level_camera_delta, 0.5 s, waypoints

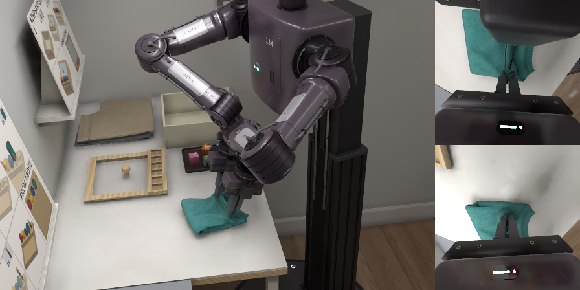R -45 1052 1452, -25 95 -21, 89 31 34, 4. L -10 1052 1359, -32 95 -1, 89 31 33, 5. Base. Camera 1096, -3 52 85, 100 5 0

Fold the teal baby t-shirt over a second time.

R499507500500500500496 L499506499500500500495 B500500500
